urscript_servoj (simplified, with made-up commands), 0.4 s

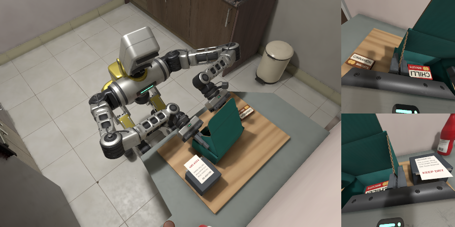R joints 110 18 -99 115 -154 85 100, 523 18 111, 97 13 -18, 13 -99 -1, 2. L joints 109 50 -84 127 -128 93 82, 494 192 121, 86 14 -48, 16 -99 1, 2. Torso joints 94. Base. Camera 779 -350 1025, -44 32 -84, 62 78 -3
right: servoj([1.9232, 0.3115, -1.7280, 2.0075, -2.6818, 1.4768, 1.7476])
right: rq_move(251)
left: servoj([1.9074, 0.8725, -1.4578, 2.2116, -2.2398, 1.6247, 1.4259])
left: rq_move(250)
set_torso([0.094])
set_base([0.000, 0.000, 0.0000])

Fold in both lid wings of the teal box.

right: servoj([1.9216, 0.3103, -1.7279, 2.0045, -2.6734, 1.4745, 1.7455])
right: rq_move(255)
left: servoj([1.9073, 0.8687, -1.4580, 2.2034, -2.2328, 1.6247, 1.4200])
left: rq_move(208)
